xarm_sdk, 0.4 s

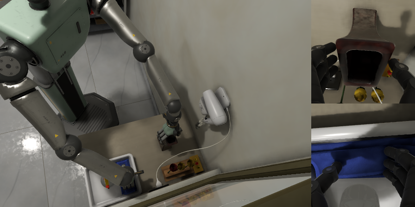R 585 -313 775, -1 1 -100, 71 -71 -1, 74, tips 0 -47 145, 23 44 146, 0 44 146, -23 44 146. L 701 -12 913, 20 -18 -96, 68 73 1, 92, tips 0 56 145, 23 -54 146, 0 -54 146, -23 -54 146. Base. Camera 618 -387 2064, -7 41 -91, 88 45 14
right.set_servo_cartesian([585.0, -312.9, 775.4, -179.5, 0.1, 44.9])
right.set_gripper_position(497)
right.move_thumb(0.0, -47.3, 145.1)
right.move_index(23.0, 44.1, 146.1)
right.move_middle(0.0, 44.1, 146.1)
right.move_ring(-23.0, 44.1, 146.0)
left.set_servo_cartesian([701.1, -12.5, 913.0, 179.7, 15.6, 137.0])
left.set_gripper_position(618)
left.move_thumb(0.0, 55.6, 145.1)
left.move_index(23.0, -53.8, 146.5)
left.move_middle(0.0, -53.8, 146.5)
left.move_ring(-23.0, -53.8, 146.5)
base.move(0.0, 0.0, 0.0)

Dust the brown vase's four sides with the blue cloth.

right.set_servo_cartesian([583.8, -313.1, 770.8, -179.2, 0.2, 44.9])
right.set_gripper_position(502)
right.move_thumb(0.0, -47.1, 145.1)
right.move_index(23.0, 45.1, 146.3)
right.move_middle(0.0, 46.0, 147.0)
right.move_ring(-23.0, 46.0, 147.0)
left.set_servo_cartesian([700.6, -12.0, 912.2, 179.6, 15.6, 137.0])
left.set_gripper_position(615)
left.move_thumb(0.0, 55.5, 145.1)
left.move_index(23.0, -53.4, 146.9)
left.move_middle(0.0, -53.4, 146.9)
left.move_ring(-23.0, -53.4, 146.9)
base.move(0.0, 0.1, 0.0)
